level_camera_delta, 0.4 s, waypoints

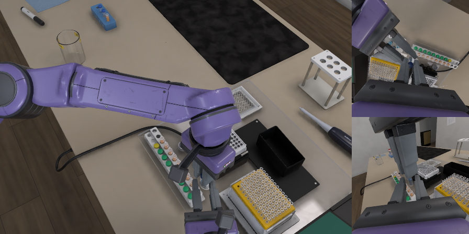R 53 675 327, -7 18 98, 100 0 7, 24. L 52 642 338, 0 100 0, -66 0 75, 13. Camera 806, -1 80 60, 100 1 0

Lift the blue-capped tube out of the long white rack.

R500501506500500500500 L500500500500500500494
